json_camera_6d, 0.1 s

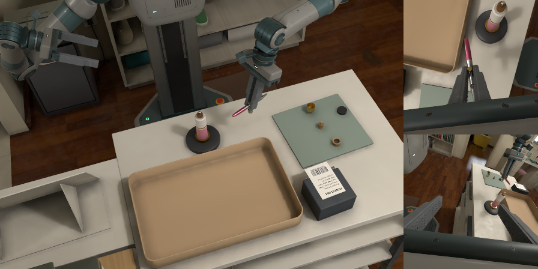R -352 -267 1536, 93 15 34, 18 62 -77, 128. L 156 -98 1492, -14 72 68, -60 -61 52, 12. Base. Camera 2189, -8 -60 -80
{"right": {"position": [-0.352, -0.267, 1.536], "rotation": [0.328, -0.772, -0.544, 0.183, 0.617, -0.765], "gripper": 0.128}, "left": {"position": [0.156, -0.098, 1.492], "rotation": [-0.788, 0.337, -0.515, -0.600, -0.607, 0.521], "gripper": 0.012}, "base": [0.000, 0.000, 0.000]}

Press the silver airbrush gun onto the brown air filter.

{"right": {"position": [-0.352, -0.267, 1.536], "rotation": [0.328, -0.772, -0.544, 0.183, 0.617, -0.765], "gripper": 0.128}, "left": {"position": [0.088, -0.104, 1.478], "rotation": [-0.739, 0.377, -0.559, -0.661, -0.567, 0.492], "gripper": 0.000}, "base": [0.000, 0.000, 0.000]}
